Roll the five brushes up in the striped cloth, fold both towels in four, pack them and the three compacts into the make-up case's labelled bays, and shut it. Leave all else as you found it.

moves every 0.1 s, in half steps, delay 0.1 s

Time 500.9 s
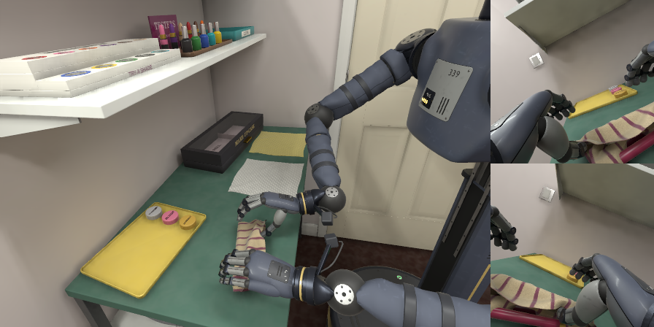C530 R497624383430570486429433522063t515508624i521585625m504585625r488586621l473586610e557578460 L490623346440571538573568489056t515488624i521418625m504418625r487417621l472415609e608595292

Rl499499499 L503500500
Rt500505500m500495500r500495500l499500499 L506502500t500495500i500505500m500505500r500505500l500506500
R501500499t500504500i500495500m500495500r500495500l499502498 Lt500496500i500505500m500505500r500505500l500506500
Rt500504500i500495500m500495500r500495500 L503502500t500496500i500505500m500505500r500505500l500506500
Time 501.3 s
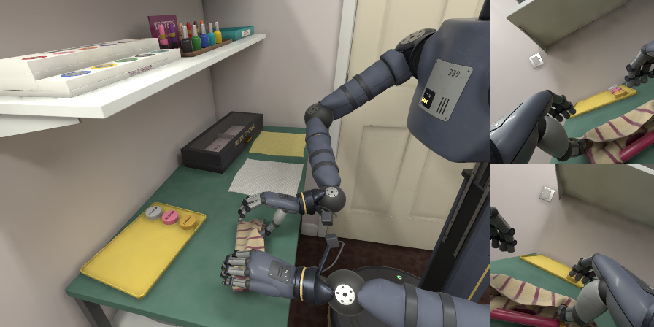C530 R497624383430570486429433523054t515512624i521581625m504581625r488581621l473582611e557578460 L490623346440571538573568489047t515484624i521422625m504423625r487422621l472421609e608595292

R503502500t500504500i500495500m500495500r500495500 L503500500i500505500m500505500r500505500l500506500
R503502500t500504500i500495500m500495500r500495500l500498499 L506502500t499496500i500505500m500505500r500505500l500505500
R504502499t500504500i500495500m500495500r500495500l500494500 Lt499496500i500504500m500505500r500505500l500506500
Rt500504500i500495500m500495500r500495500l500494500 L503502500i500505500m500505500r500504500l500505500
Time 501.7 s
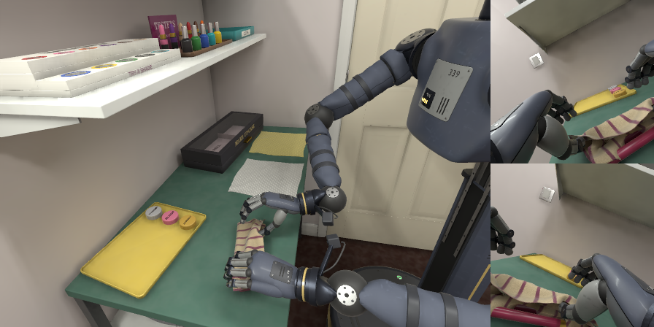C530 R497624383430570486429433523044t515516624i521575626m504575625r488576621l472585609e557579459 L491623346440571538573568489037t515480624i521428625m504428625r487428621l472428609e609596292

R501502499t500504500i500495500m500495500r500495500l500494500 L503502500t500496500i500504500m500505500r500505500l500505500
R501502499t500504500i500495500m500495500r500495500l500494500 L504502499t500496500i500504500m500505500r500504500l500505500
Rt500504500i500494500m500495500r500495500l500494500 L504500499t500496500i500505500m500505500r500504500l501505500
R504500499t500504500i500494500m500495500r500495500l500494500 L504502499t500496500m500505500r500504500l501505500
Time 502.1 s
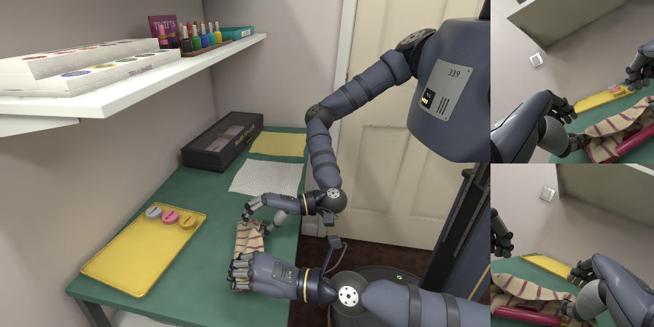C530 R498624383430570486429433523032t515521624i521568626m504568625r488569621l472575609e557579459 L492624346440571538573568489026t515475624i521434625m504435625r487434621l472435609e610596292

R504502499t500505500i500494500m500495500r500495500l500494500 L506502500t500495500i500505500m500505500r500504500l500505500
R504504499t500505500i500494500m500495500r500495500l500495500 L506504500t500495500i500505500m500506500r500504500l500505500
R504504499t500505500i500494500m500495500r500495500l500495500 L504504501t500495500i500505500m500506500r500505500l500505500
R504504499t499505500i500494500m500495500r500495500l500495500 L504504501t500495500i500505500m500506500r500505500l500505500
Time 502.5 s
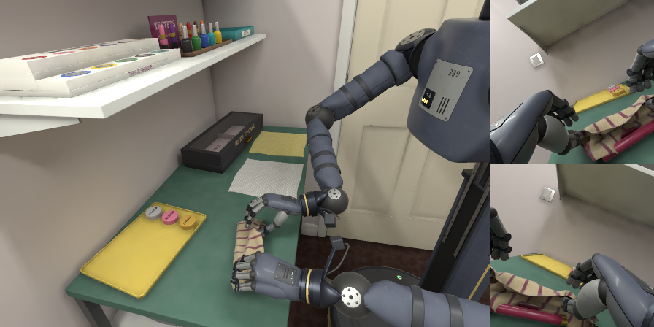C530 R498625383430570486429433523021t516526625i521562626m504562625r488563621l472569609e557579459 L493624346440571538573568489016t515471624i521439625m504441626r487438621l472441609e611596292

R504504499t499505500i500494500m500495500r500495500l500495500 L506504500t500495500i500505500m500506500r500505500l500505500
R504502499t500505500i500494500m500495500r500495500l500495500 Lt500495500i500505500m500506500r500505500l500505500
R504502499t500506500i500494500m500495500r500495500l500495500 L503502500t500495500i500505500m500506500r500505500l500505500
R504504499t500506500i500493499m500495500r500495500l500495500 L503502500t500495500i500505500m500505500r500505500l500504500
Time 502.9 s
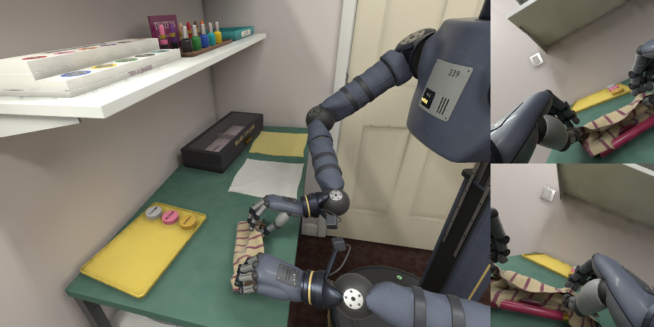C530 R499625382430570486429433523008t515532625i521554626m504556625r488556622l472562609e558580458 L494625346440571538573568489002t515464624i521446626m504449626r487445621l472447609e612596293

R504504499t500506500i500493498m500495500r500495500l500495500 L503502500t500495500i500506499r500505500
Rt500506500m500495500r500495500l500495500 Lt500494499i500506498r500505500
R503500500t500507500m500494500r500495500l501495500 Lt500492500r500504500
Rt500504499i500499500m500498499r500496500l501494500 Lt500494499i499502499m500503498
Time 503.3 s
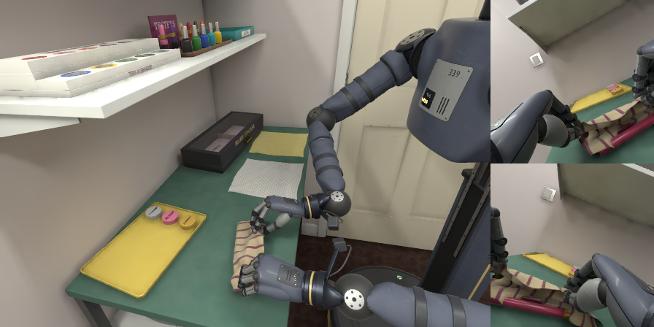C530 R500626382430570486429433523000t515535625i521549625m504551626r488551622l472557609e558581458 L494625346440571538573568489000t515463625i521449626m504451627r487450622l472451609e612596293

Rt501515495i499493497m500495497l500493500 Lt501486495i499507498m501505497
Rt502523491i498487495m501493496l500495500 Lt502478490i498512495m501508495
Rt503528488i498484493m501492496 Lt503473488i498515494m501509495
Rt503527489
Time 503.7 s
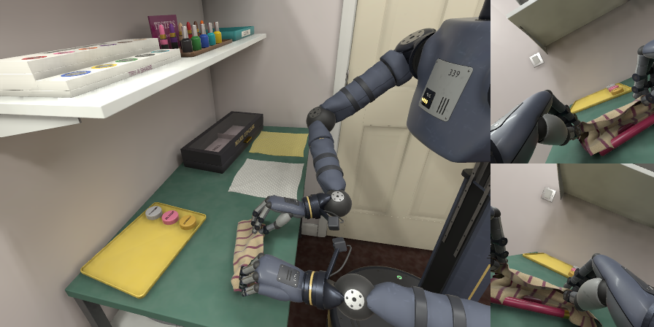C530 R500626382430570486429433523000t515538625i521551626m504549626r488547622l472549609e558581458 L494625346440571538573568489000t515462625i521450625m503452626r487453622l472451609e612596293

Lm502508496
hold
hold
hold
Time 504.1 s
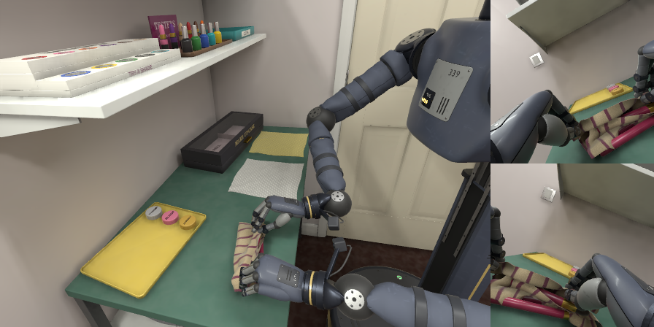C530 R500626382430570486429433523000t514540624i518552626m504549626r488547622l472549609e558581458 L494625346440571538573568489000t515462625i517450625m503452626r487453622l472451609e612596293

hold
hold
hold
hold
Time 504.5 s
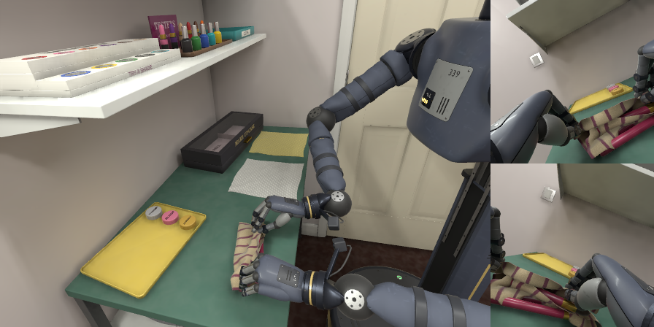C530 R500626382430570486429433523000t514540624i518552626m504549626r488547622l472549609e558581458 L494625346440571538573568489000t516461625i517450625m504452626r487453622l472451609e612596293

hold
hold
hold
hold
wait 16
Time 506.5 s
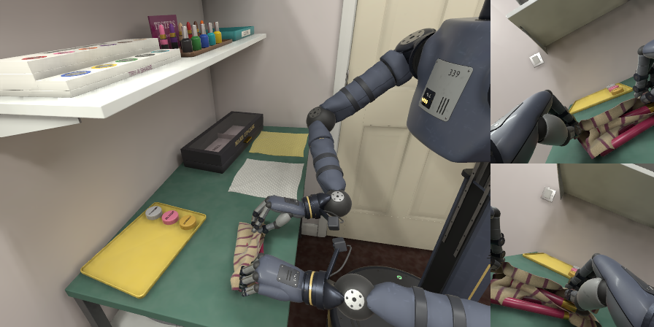C530 R500626382430570486429433523000t514540624i518552626m504549626r488547622l472549609e558581458 L494625346440571538573568489000t516461625i517450625m504452626r487453622l472451609e612596293

hold
R496492501499500496500 L496492501499500496500
R493486501500500492500 L494484503499500490500
R492482503500500489500 L493480504497500489500
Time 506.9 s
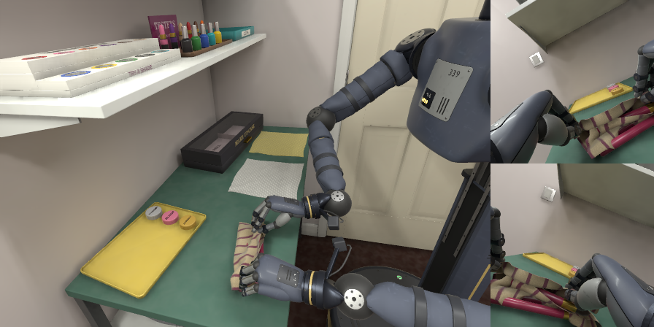C530 R500626382431570485428434523000t514540624i518552626m504549626r488547622l472549609e558580459 L494625346441571537574567489000t516460625i517450625m504452626r487453622l472451609e612596292

R494482503499500487500e487480510 L493482504497500489500e467464468
R494482503499500487500 L490480504499500487500e464462468
R492480503499500487500 L490482504499500487500e463460469
R484484504499498484500 L486486506496500484500
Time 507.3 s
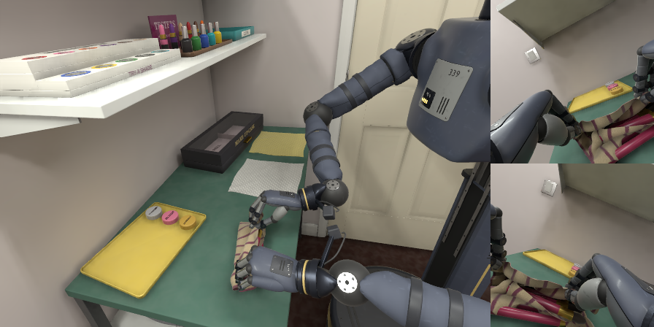C530 R499622382437576485423441523000t514540624i518552626m504549626r488547622l472549609e556577461 L492621347447577536579560488000t516460625i517450625m504452626r487453622l472451609e605588285

R479486507500496480500 L479486507496502482500
R475488509498496479500 L476486507496502479500
R475488506497496477500 L475488506494502477500
R475488506498496479500 L476488507494502477500
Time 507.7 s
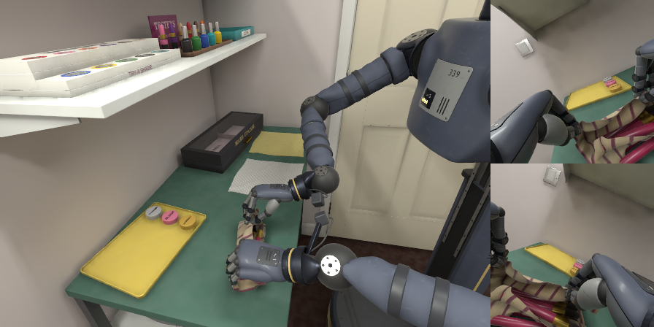C530 R495619384450585483414454522000t514540624i518552626m504549626r488547622l472549609e553572465 L488618348460585534587547486000t516460625i517450625m504452626r487453622l472451609e590575280

R475488509497496480500 L475488506496502479500
R475492509497496480500 L473492507496502479500
R473496507496496479500e489476509 L472496509494502480500
R472500509497496477500 L473500510494502480500
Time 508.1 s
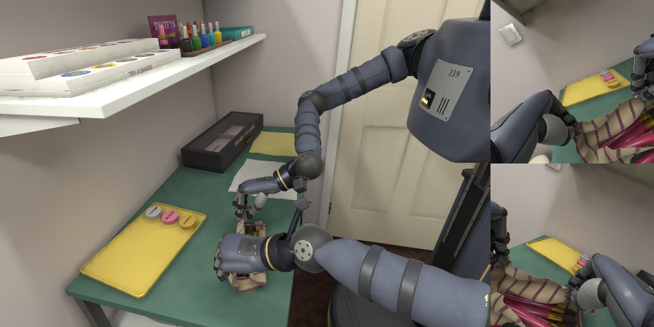C530 R490618385462590480408466520000t514540624i518552626m504549626r488547622l472549609e552569467 L484617349472591531593534484000t516460625i517450625m504452626r487453622l472451609e581569280

R470498507498496479500 L472500509494502480500
R473500507498496479500 L470498507494504480500
R475500506497496480500 L473498510494504480500
R483500506 L483500506
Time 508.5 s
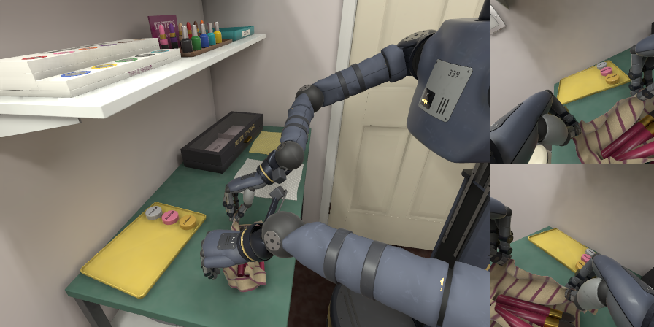C530 R484618386480595477403483518000t514540624i518552626m504549626r488547622l472549609e549564467 L478617351488595527596517480000t516460625i517450625m504452626r487453622l472451609e569563285

L494500503499500496500
R501498501500500500500
hold
R500500500
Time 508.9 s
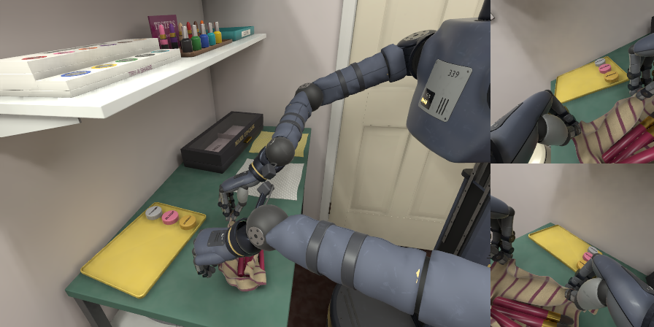C530 R483618387483596477402487517000t514540624i518552626m504549626r488547622l472549609e549563467 L476617352492596527597514479000t516460625i517450625m504452626r487453622l472451609e568563286

hold
hold
hold
hold
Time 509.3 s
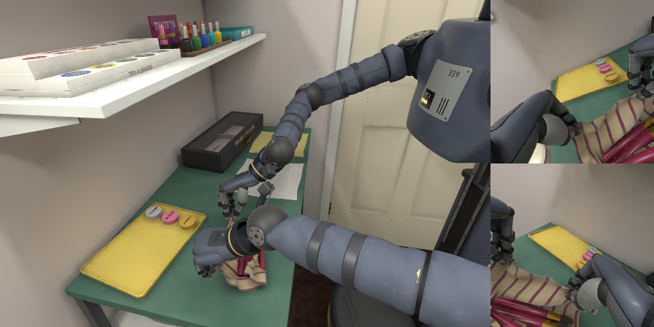C530 R483618387483596477402487517000t514540624i518552626m504549626r488547622l472549609e549563467 L476617352492596526597514480000t516460625i517450625m504452626r487453622l472451609e568563286

hold
hold
hold
hold
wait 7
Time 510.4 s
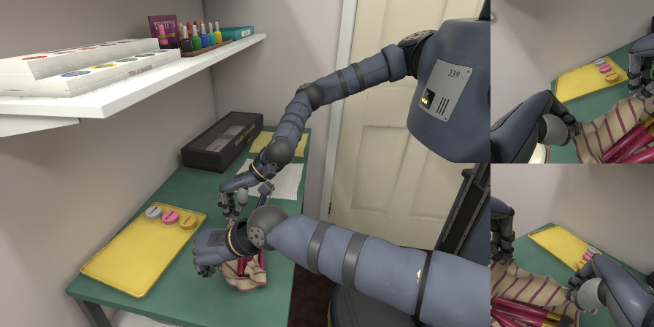C530 R483618387483596477402487517000t514540624i518552626m504549626r488547622l472549609e549563467 L476617352492596526597514480000t516460625i517450625m504452626r487453622l472451609e568563286

hold
hold
hold
hold
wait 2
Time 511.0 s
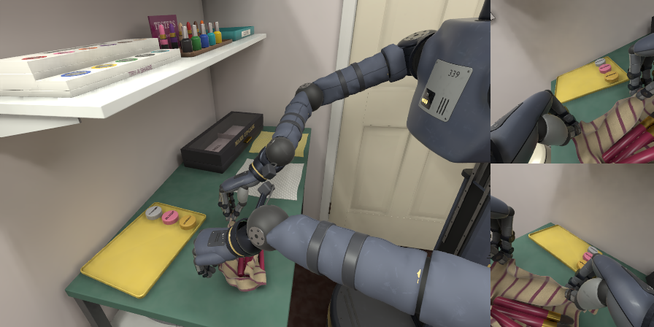C530 R483618387483596477402487517000t514540624i518552626m504549626r488547622l472549609e549563467 L476617352492596526597514480000t516460625i517450625m504452626r487453622l472451609e568563286

hold
hold
hold
hold
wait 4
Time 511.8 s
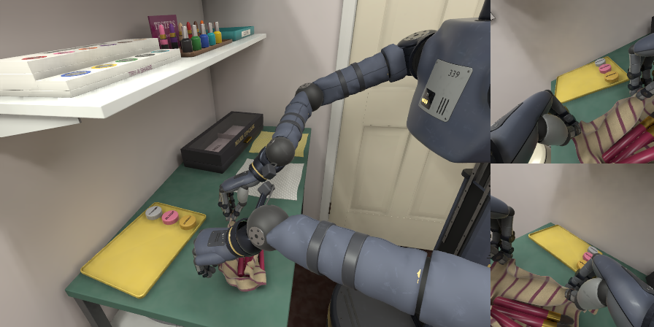C530 R483618387483596477402487517000t514540624i518552626m504549626r488547622l472549609e549563467 L476617352492596526597514480000t516460625i517450625m504452626r487453622l472451609e568563286

hold
hold
hold
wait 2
R487504501500498494500 L487504499499500496500
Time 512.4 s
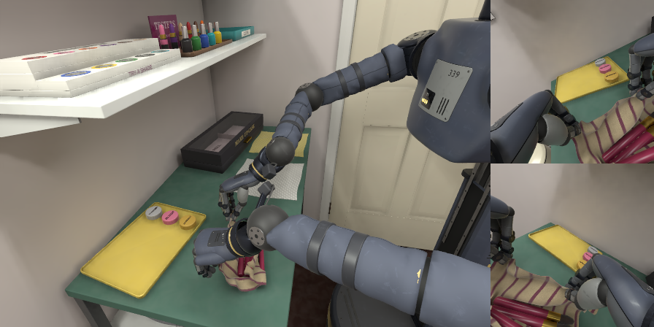C530 R483618387483596477402487517000t514540624i518552626m504549626r488547622l472549609e549563467 L476617352492596526597514480000t516460625i517450625m504452626r487453622l472451609e568563286

R475508503501496490500 L475508500497498489500
R466508503501494487500 L467510502496498487500
R466508503501494487500e491482480 L467510502496498487500
R467508504501496487500 L469510497496498490500
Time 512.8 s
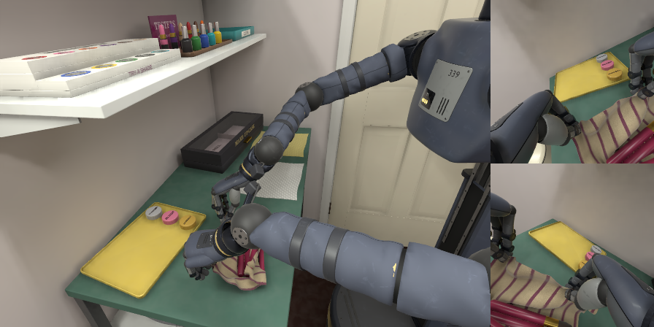C530 R477620388492597477401495514000t514541624i518553626m504549626r488547622l472549609e548561464 L471619352500597524598505481000t517460625i517450625m504452626r487453622l472451609e562563292

R469508503500496489500 L470510499496498490500
R473514502500496492500 L472514497497498492500
R473518502501496493500 L473518499496496493500
R475522503503498494500 L475520497497496494500
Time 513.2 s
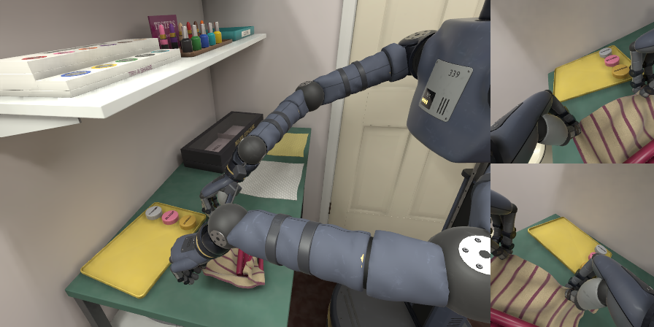C530 R471623388500597478401502511000t514541624i518553626m504549626r488547622l472549609e547560457 L465623351506597522598498482000t517460625i517449625m504452626r487453622l472451609e556563299

R475520500501498496500 L476520499497496494500
R476520502500498494500 L476520499497496494500
R475518503500498494500 L477518497
R484512501 L486512497497498497500
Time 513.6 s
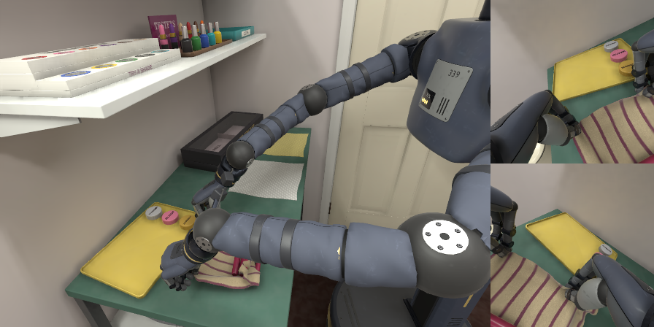C530 R466627388504597478401506509000t514541624i518553626m504549626r488547622l472549609e547561451 L460626351509597520599494484000t517460625i517449625m504452626r487453622l472451609e553564305

R494504500 L496504499
hold
hold
hold
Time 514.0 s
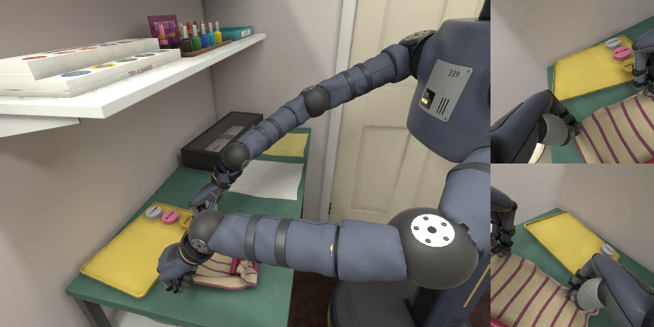C530 R465628388505597478401507509000t514541624i518553626m504549626r488547622l472549609e548561447 L459627350510598520599493485000t517460625i517449625m504452626r487453622l472451609e551564308

hold
hold
hold
hold
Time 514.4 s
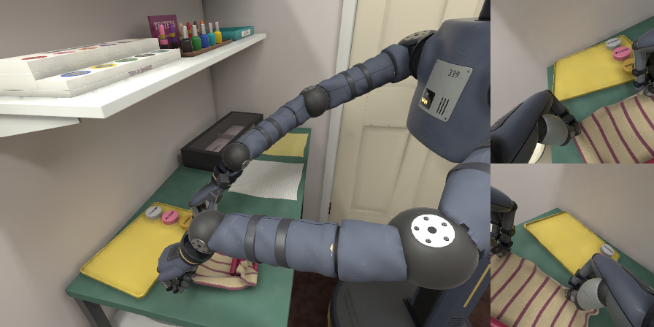C530 R465628388505597478401507509000t514541624i518553626m504549626r488547622l472549609e548561447 L459627350510598520599493485000t517460625i517449625m504452626r487453622l472451609e551564308

hold
hold
hold
hold
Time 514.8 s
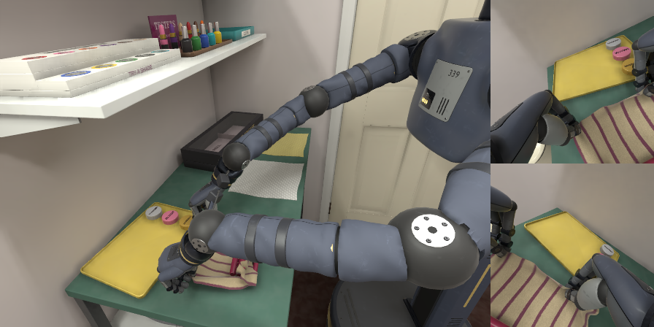C530 R465628388505597478401507509000t514541624i518553626m504549626r488547622l472549609e548561448 L459627350510598520599493485000t517460625i517449625m504452626r487453622l472451609e551564308

hold
hold
hold
hold
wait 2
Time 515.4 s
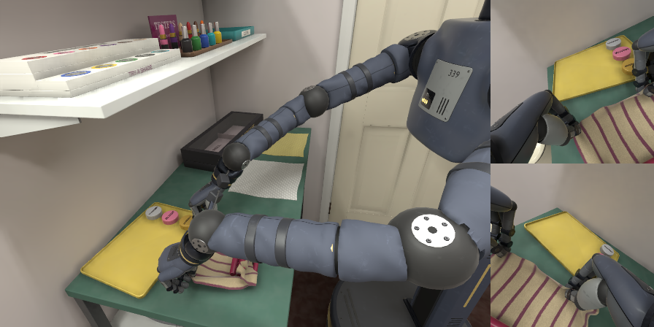C530 R465628388505597478401507509000t514541624i518553626m504549626r488547622l472549609e548561448 L459627350510598520599493485000t517460625i517449625m504452626r487453622l472451609e551564308

hold
hold
hold
hold
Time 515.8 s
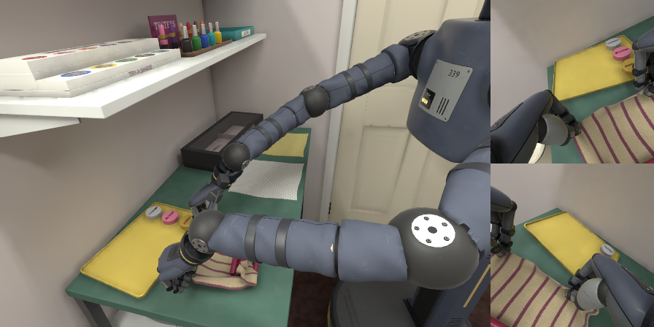C530 R465628388505597478401507509000t514541624i518553626m504549626r488547622l472549609e548561448 L459627350510598520599493485000t517460625i517449625m504452626r487453622l472451609e551564308

hold
hold
hold
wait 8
Rt504523490
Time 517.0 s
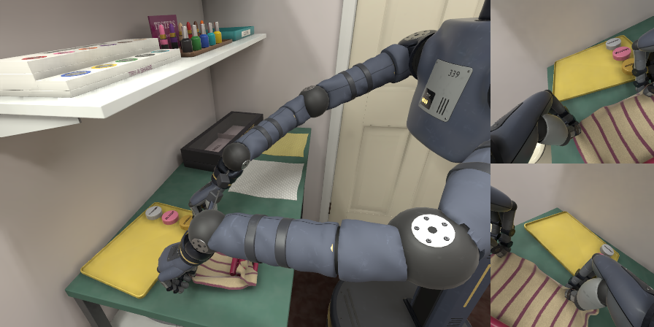C530 R465628388505597478401507509000t514541624i518553626m504549626r488547622l472549609e548561448 L459627350510598520599493485000t517460625i517449625m504452626r487453622l472451609e551564308

Rt503516493i502488495m500498497r499505501l499505501
Rt502498499i502507501m500511500r499516501l498516502
Rt501482500i502517500m500524501r499525500l499523501
Rt500477501i500519500m500520500r500519500l501523499
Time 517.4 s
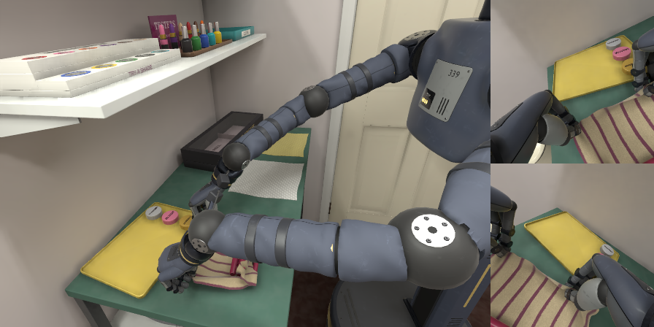C530 R465628388505598478401507509000t515541623i521555626m504554625r487556623l471558611e548561448 L459627350510598520599493485000t517460625i517449625m504452626r487453622l472451609e551564308

Ri500516499r501510499l502514498
Rt500491500i500509499m500506499r501506499
hold
Ri500501500l500501500
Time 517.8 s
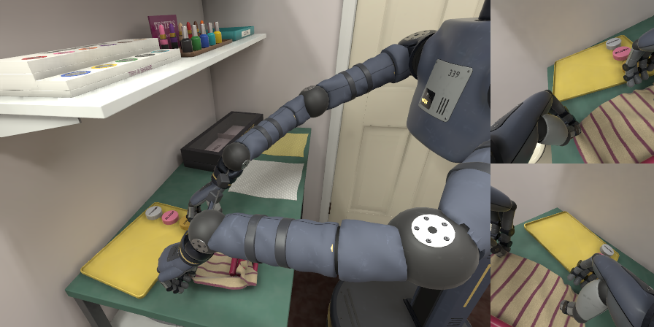C530 R465628388505598478401507509038t515519625i521573626m504572625r487571622l472576609e548561448 L459627350510598520599493485000t517460625i517449625m504452626r487453622l472451609e551564308

hold
hold
R501498501
R503496500500500503500
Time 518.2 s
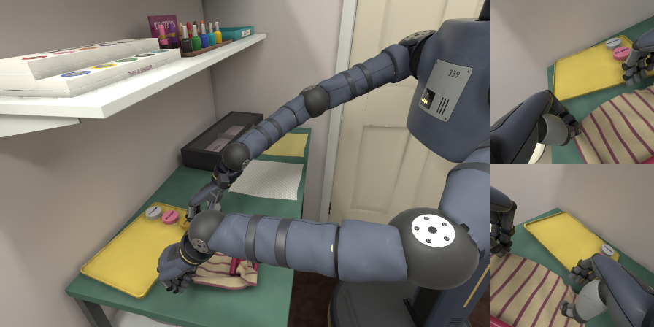C530 R465628388505597478401507509040t515519624i521574626m504574625r487575621l472577609e548561448 L459627350510598520599493485000t517460625i517449625m504452626r487453622l472451609e551564308

R503494500501500504500
R504492499501500504500
R511480497503502508500
R523466494506504514500
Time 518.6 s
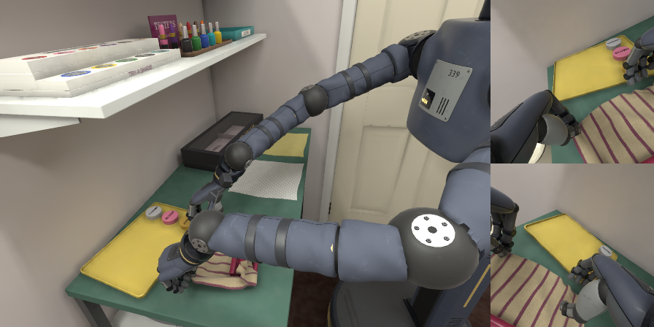C530 R466626388501598479400503509040t515519624i521574626m504574625r487575621l472577609e548561450 L459627350510598520599493485000t517460625i517449625m504452626r487453622l472451609e551564308

R532458493507504516500e492480537
R535458493509502514500
R541468490510502513500
R548484486509502511500
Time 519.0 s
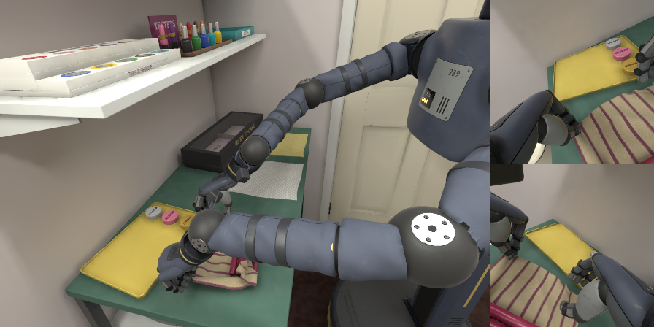C530 R473617387489598486401490512040t515519624i521574626m504574625r487575621l472577609e546557458 L459627350510598520599493485000t517460625i517449625m504452626r487453622l472451609e551564308

R552492484507500510500
R555494484506500508500
R555492484509502508500
R555494484509502508500e499498496
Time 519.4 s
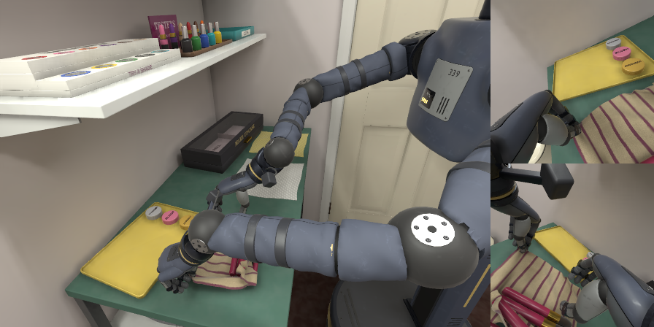C530 R483616384482598490402483512040t515519624i521574626m504574625r487575621l472577609e547558460 L459628350510598520599493485000t517460625i517449625m504452626r487453622l472451609e551564308

R551498483507500507500
R547504484506500506500
R545508483506500503500
R545510483506500503500
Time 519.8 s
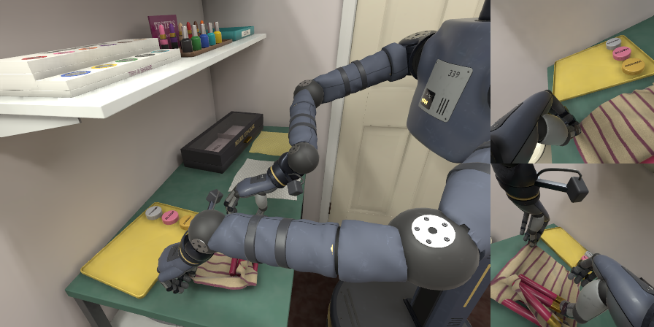C530 R493616380477597495403477512040t515519624i521574626m504574625r487575621l472577609e547559458 L459627350510598520599493485000t517460625i517449625m504452626r487453622l472451609e551564308

R545508483506500503500
R544508484504500504500e501504482
R530504490503500503500
R511502497
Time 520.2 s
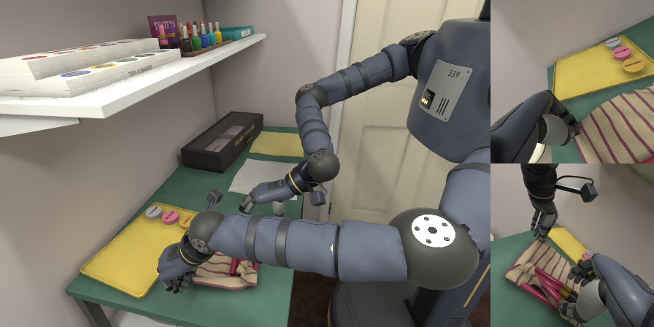C530 R502617377474596498404474510040t515519624i521574626m504574625r487575621l472577609e547561455 L459627350510598520599493485000t517460625i517449625m504452626r487453622l472451609e551564308

hold
hold
hold
hold
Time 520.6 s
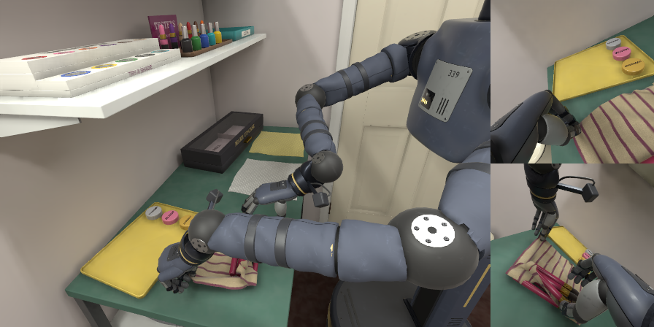C530 R503617377474597499404474511040t515519624i521574626m504574625r487575621l472577609e547561454 L459627350510598520599493485000t517460625i517449625m504452626r487453622l472451609e551564308

hold
hold
hold
hold
hold
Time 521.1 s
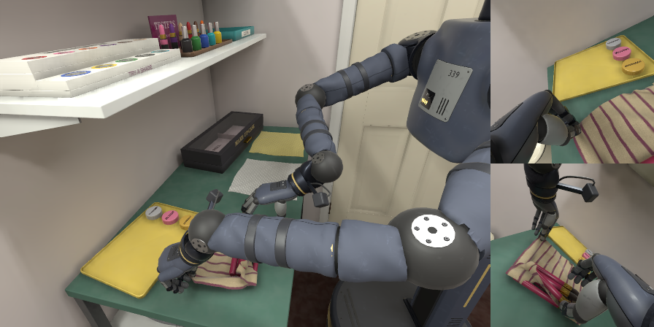C530 R503617377474597499404474511040t515519624i521574626m504574625r487575621l472577609e547561454 L459627350510598520599493485000t517460625i517449625m504452626r487453622l472451609e551564308

hold
hold
hold
hold
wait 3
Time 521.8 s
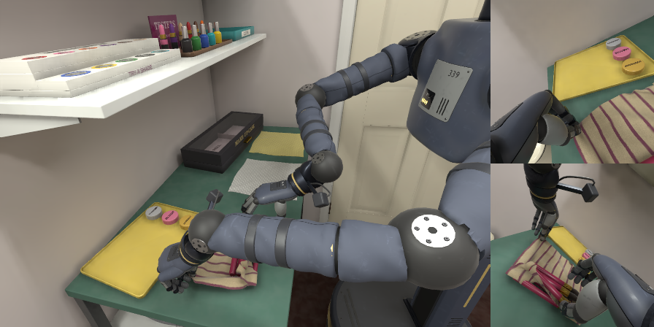C530 R503617377474597499404474511040t515519624i521574626m504574625r487575621l472577609e547561454 L459627350510598520599493485000t517460625i517449625m504452626r487453622l472451609e551564308

hold
hold
hold
hold
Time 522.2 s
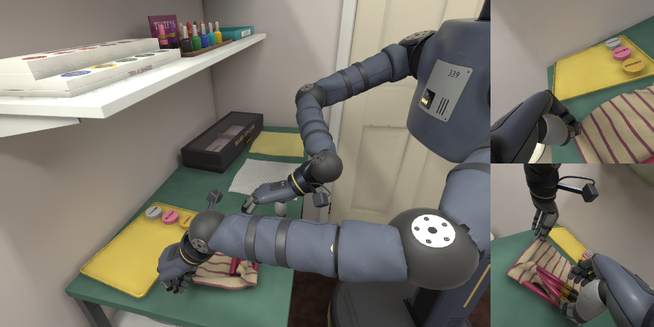C530 R503617377474597499404474511040t515519624i521574626m504574625r487575621l472577609e547561454 L459627350510598520599493485000t517460625i517449625m504452626r487453622l472451609e551564308

hold
hold
hold
hold
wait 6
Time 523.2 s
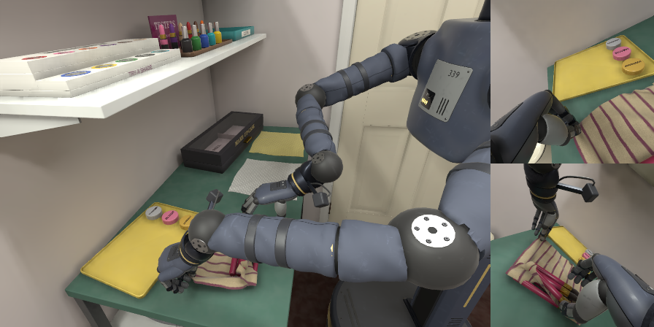C530 R503617377474597499404474511040t515519624i521574626m504574625r487575621l472577609e547561454 L459627350510598520599493485000t517460625i517449625m504452626r487453622l472451609e551564308

hold
hold
hold
hold
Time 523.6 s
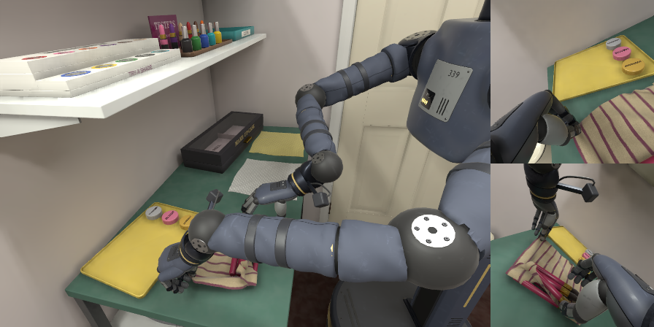C530 R503617377474597499404474511040t515519624i521574626m504574625r487575621l472577609e547561454 L459627350510598520599493485000t517460625i517449625m504452626r487453622l472451609e551564308

hold
hold
hold
hold
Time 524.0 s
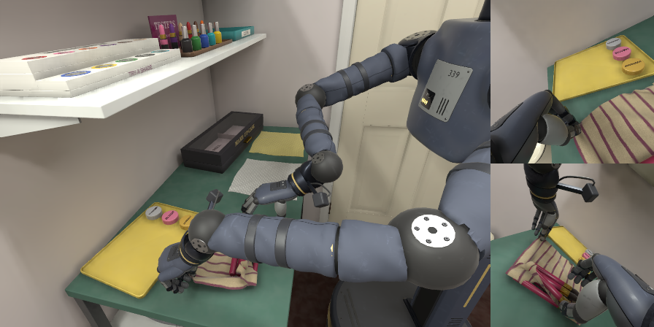C530 R503617377474597499404474511040t515519624i521574626m504574625r487575621l472577609e547561454 L459627350510598520599493485000t517460625i517449625m504452626r487453622l472451609e551564308

hold
hold
hold
hold
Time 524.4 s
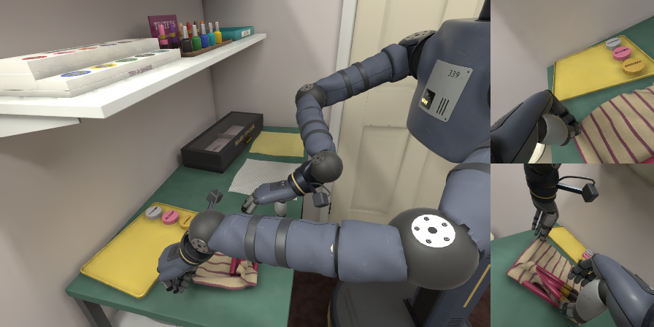C530 R503617377474597499404474511040t515519624i521574626m504574625r487575621l472577609e547561454 L459627350510598520599493485000t517460625i517449625m504452626r487453622l472451609e551564308

hold
hold
hold
hold
